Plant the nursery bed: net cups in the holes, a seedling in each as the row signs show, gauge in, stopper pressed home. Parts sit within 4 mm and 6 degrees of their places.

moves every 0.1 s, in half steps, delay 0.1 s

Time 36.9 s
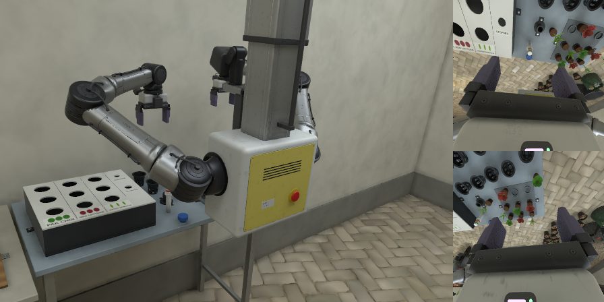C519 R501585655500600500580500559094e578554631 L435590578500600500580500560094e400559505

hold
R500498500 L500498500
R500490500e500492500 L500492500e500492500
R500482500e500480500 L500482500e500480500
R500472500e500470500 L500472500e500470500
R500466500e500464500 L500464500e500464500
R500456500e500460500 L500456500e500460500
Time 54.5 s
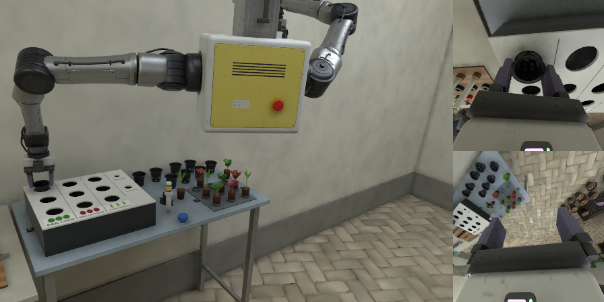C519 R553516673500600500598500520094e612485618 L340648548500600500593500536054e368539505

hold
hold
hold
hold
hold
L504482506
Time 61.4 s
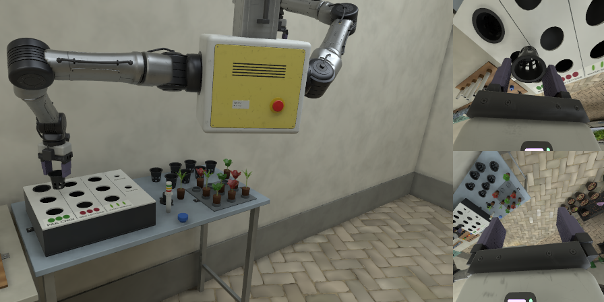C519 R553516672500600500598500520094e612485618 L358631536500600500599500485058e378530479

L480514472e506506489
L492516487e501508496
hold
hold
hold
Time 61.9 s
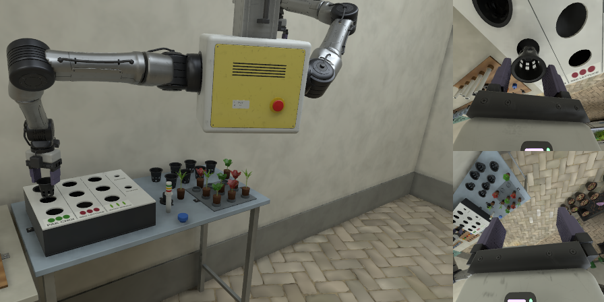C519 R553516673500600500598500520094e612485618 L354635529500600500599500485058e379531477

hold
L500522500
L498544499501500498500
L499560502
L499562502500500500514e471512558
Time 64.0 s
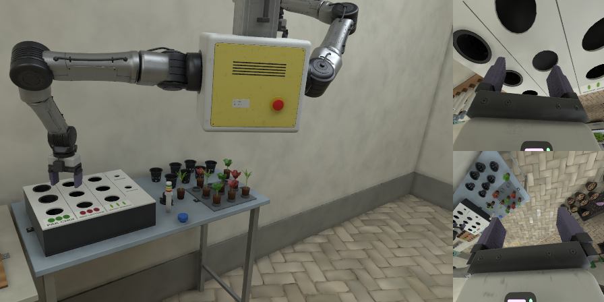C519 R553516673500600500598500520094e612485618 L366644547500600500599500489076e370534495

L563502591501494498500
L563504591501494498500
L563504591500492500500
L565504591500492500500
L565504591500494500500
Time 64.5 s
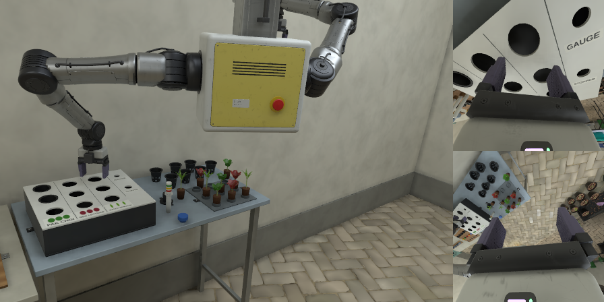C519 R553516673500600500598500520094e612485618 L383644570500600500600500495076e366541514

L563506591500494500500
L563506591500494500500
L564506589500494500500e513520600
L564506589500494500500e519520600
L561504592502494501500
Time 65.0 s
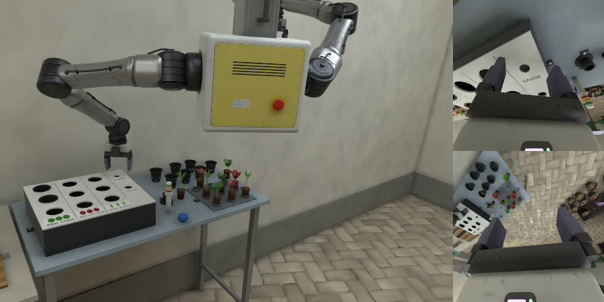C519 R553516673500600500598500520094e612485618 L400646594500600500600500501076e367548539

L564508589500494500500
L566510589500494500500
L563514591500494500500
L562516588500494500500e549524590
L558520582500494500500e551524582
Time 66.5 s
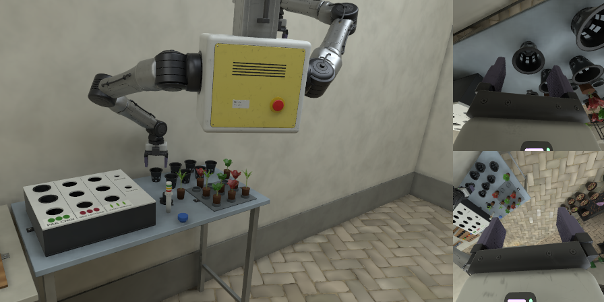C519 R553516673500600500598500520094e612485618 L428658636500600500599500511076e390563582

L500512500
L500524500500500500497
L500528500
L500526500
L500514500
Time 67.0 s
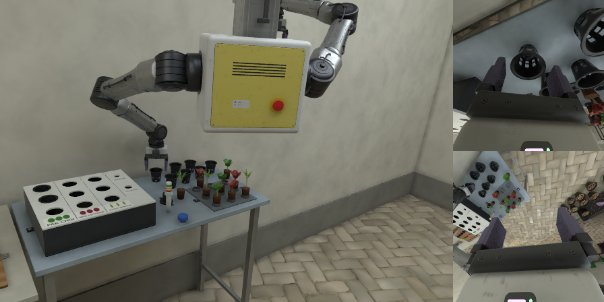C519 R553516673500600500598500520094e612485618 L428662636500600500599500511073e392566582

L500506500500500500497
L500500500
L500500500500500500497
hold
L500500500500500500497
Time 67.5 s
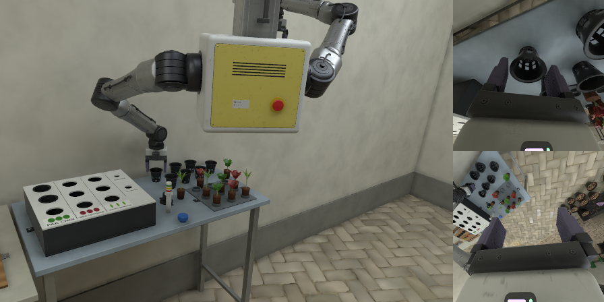C519 R553516673500600500598500520094e612485618 L428664636500600500599500511067e392567582

hold
L500500500500500500497
hold
L500500500500500500497
hold
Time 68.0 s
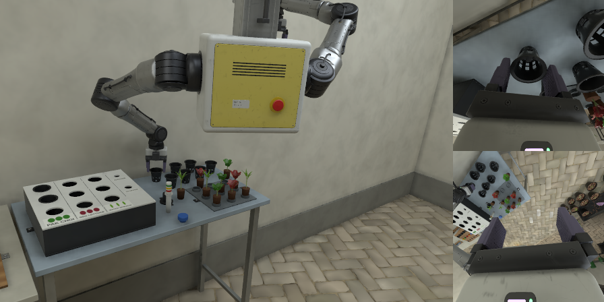C519 R553516673500600500598500520094e612485618 L428664636500600500599500511060e392567582

hold
hold
L499476497
L496448492500500500497
L487424478e459452473
L477416458e447440458
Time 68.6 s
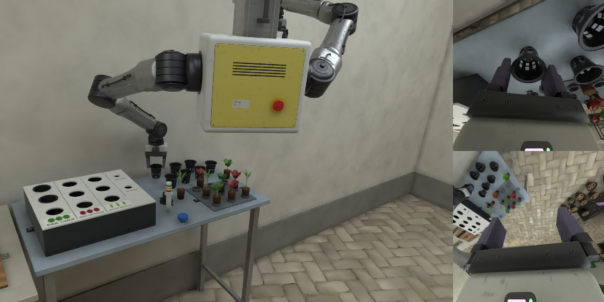C519 R553516673500600500598500520094e612485618 L428657635500600500599500511059e390564581

L467424433500500500500
L459438418
L455452405
L454462403
L451470400
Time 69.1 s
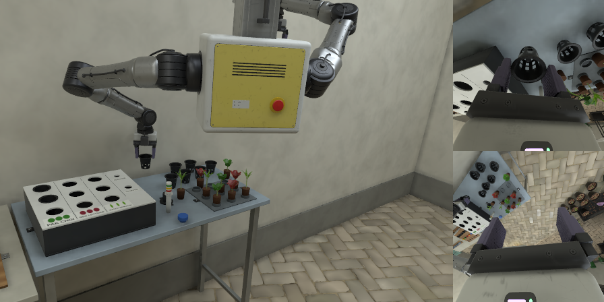C519 R553516673500600500598500520094e612485618 L419639615500600501599500511058e375552564

L452478398
L452482398
L452486398
L450488397
L450488397500500500500
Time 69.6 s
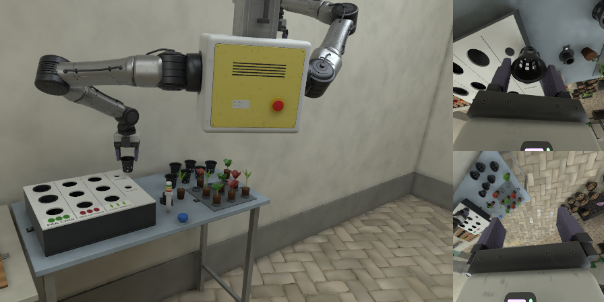C519 R553516673500600500598500520094e612485618 L406634588500600500599500511058e366545534

L450488397
L450488397
L450490397
Re499500502 L450490397e530468381
L452488398
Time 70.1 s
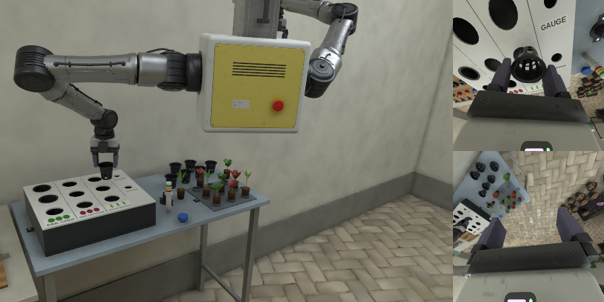C519 R553516673500600500598500520094e612485618 L393631561500600501599500511058e368537503

L452490398
L450492397
L449492399500500500500e549464418
L449494399e550466424
L450500397e546464438
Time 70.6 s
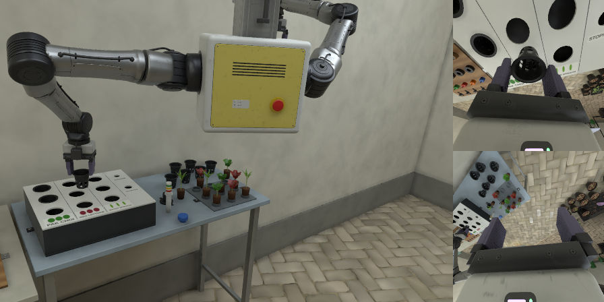C519 R553516673500600500598500520094e612485619 L380628535500600501599500511058e379527477

L454504403e538468454
L457510412
L467520431
L477526451
L488526474
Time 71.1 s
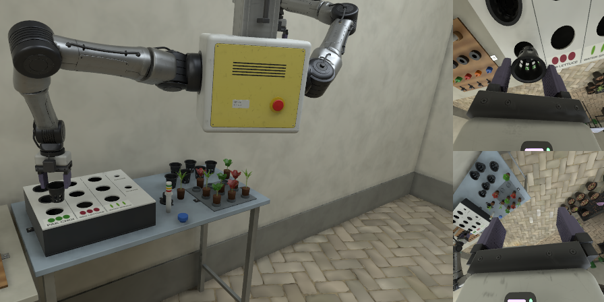C519 R553516672500600500598500520094e612485619 L369631512500600501599500511058e388520466

L494520492
L498512499
hold
hold
hold
L500520500
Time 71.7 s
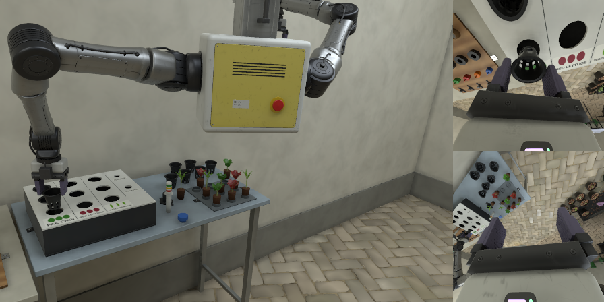C519 R553516673500600500598500520094e612485619 L368635510500600501599500511058e387522467

L500542500e484528515
L500560500e476538525
L501562503500500500513e474538531
L499552502e471524539
L500538500e472514543
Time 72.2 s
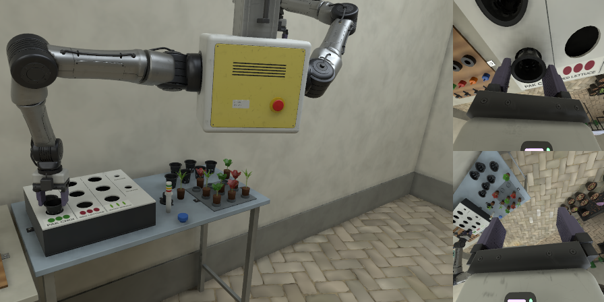C519 R553516673500600500598500520094e612486619 L368646510500600501599500511058e382528472

L501520498e480502533
L500508500e494504511
hold
hold
hold
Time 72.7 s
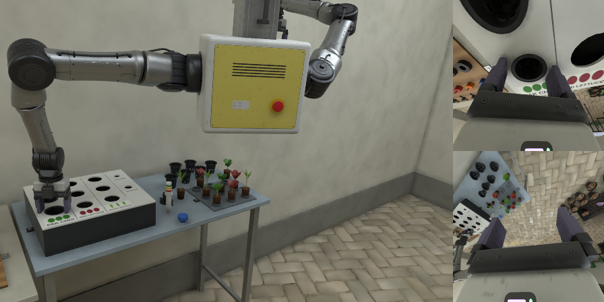C519 R553516672500600500598500520094e612486618 L368651510500600501599500511071e378530478

hold
hold
L506482506e499482502
L514466520500502500504e503474499
L533464546500506500500e503484499
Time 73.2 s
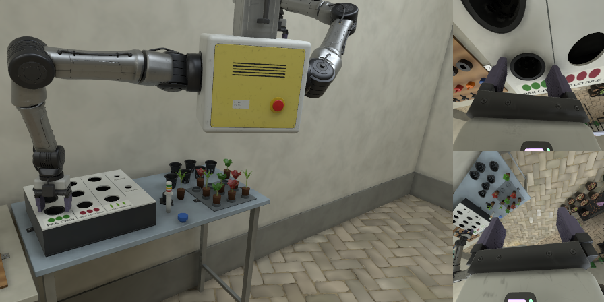C519 R553516672500600500598500520094e612485619 L369649511500600501599500511071e378529478

L552474569500510500500e494500511
L565482587500512500500e480506533
L566492594500512500500e470518553
L568498594500512500500e466526571
L569500593500512500500
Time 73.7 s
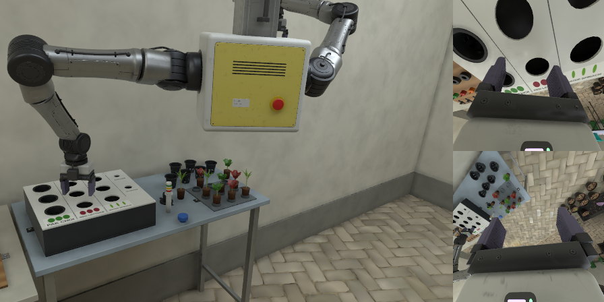C519 R553516673500600500598500520094e612485619 L383644531500600500600500502075e375529484

L569502593500514500500
L568504594501514498500
L569504593501512498500
L569504593500512500500
L568506594500512500500
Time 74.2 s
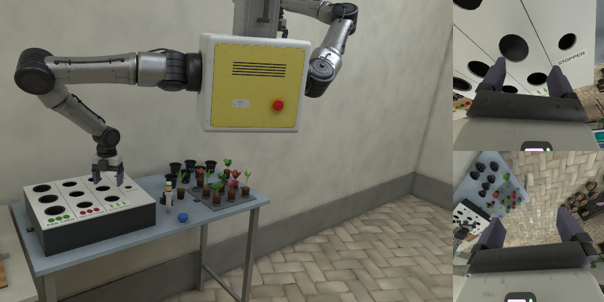C519 R553516673500600500598500520094e612485619 L401644555500600501600500490075e367539506

L568506594500514500500
L567504592500514500500
L567504592500512500500
L568506594500512500500e519530619
L568506594500512500500e527526620
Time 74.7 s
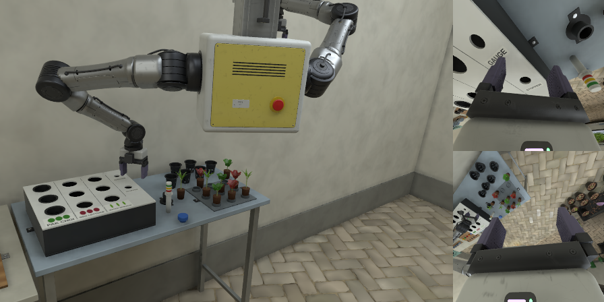C519 R553516672500600500598500520094e612485619 L419646580500600500598500479075e367550535

L566506594500514500500
L568508590500512500500
L568512590500512500500
L567516592501512498500
L563522586500512500500e558522588
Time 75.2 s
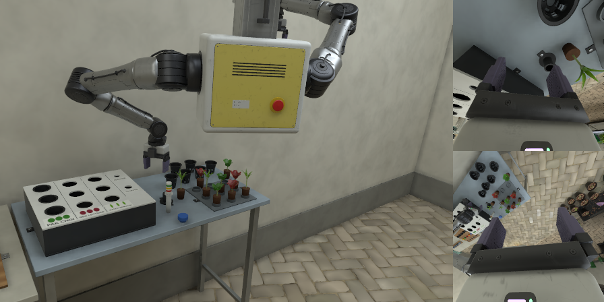C519 R553516673500600500598500520094e612485619 L436648604500600500595500468075e377557564

L556526575500512500500e557520578
L543530558502508501500e549522558
L530532540502506501500
L516528521
L506522508
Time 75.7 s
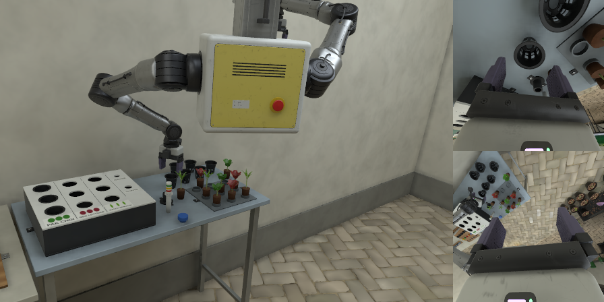C519 R553516672500600500598500520094e612486619 L448655620500600500592500460075e390563582

L499512502
hold
hold
hold
L500514500
L500526500498500499497
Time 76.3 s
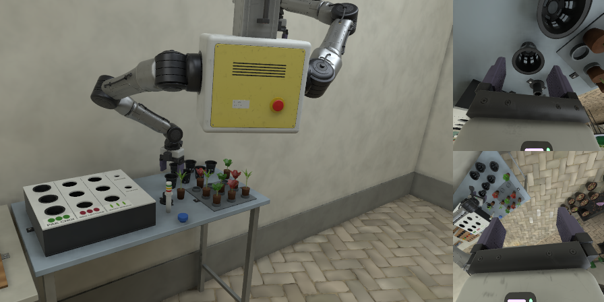C519 R553516673500600500598500520094e612485619 L448658621500600500592500460075e392565583

L500530500
L500524500
L500514500
L500506500502500501497
hold
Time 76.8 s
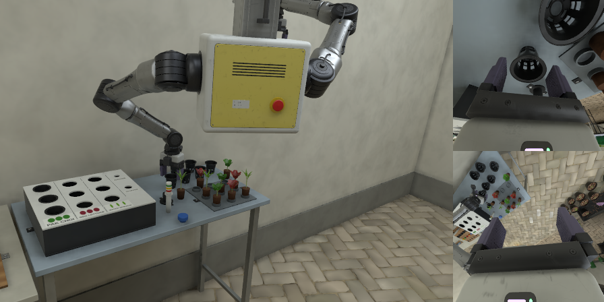C519 R553516673500600500598500520094e612485619 L448664621500600500592500460072e394569584

L500498500500500500497
hold
L500500500500500500497
hold
L500500500500500500497
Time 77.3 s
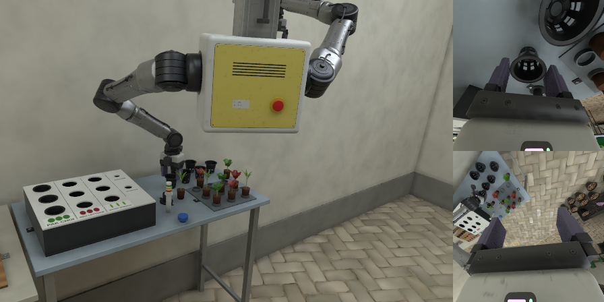C519 R553516673500600500598500520094e612485619 L448664621500600500592500460063e394569584

hold
L500500500500500500497
hold
L500500500500500500497
hold
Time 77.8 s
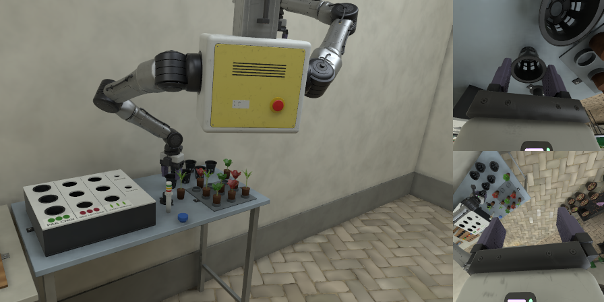C519 R553516673500600500598500520094e612485619 L448664621500600500592500460057e394569584

hold
L500500500500500500497
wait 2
L498476499
L493448495
L475424487500498500500e461448480
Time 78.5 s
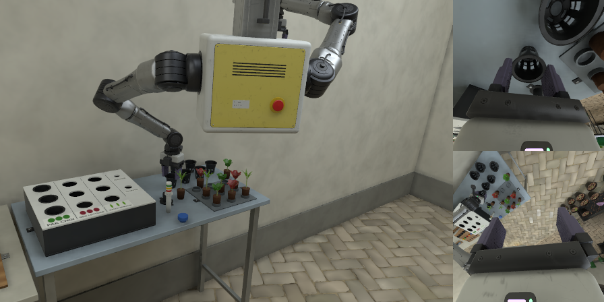C519 R553516672500600500598500520094e612485619 L448662620500600500592500460055e393568583

L457416472500496500500e445440459
L434426458500494500500e436442437
L421440448498492499500
L411454441498492499500
L407466439500492500500
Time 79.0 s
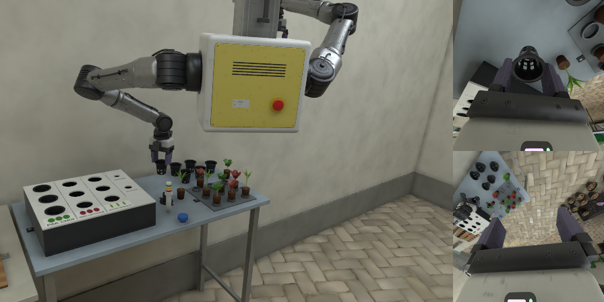C519 R553516673500600500598500520094e612485619 L436643613500600500593500464055e380554571

L405476439500492500500
L405480439500492500500
L403484438500492500500
L404488436500492500500
L404492436500492500500
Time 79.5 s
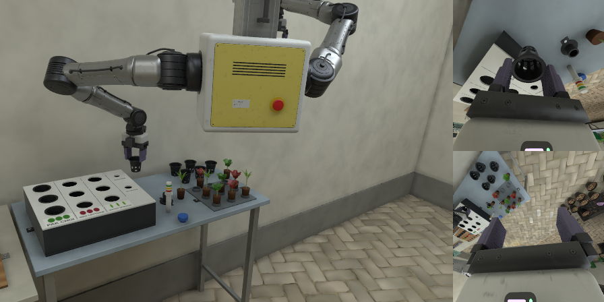C519 R553516673500600500598500520094e612485619 L411636596500600501596500471055e368546542

L403492438500492500500
L403492438500492500500
L403490438500492500500
L403490438499492502500
L403492438499492502500
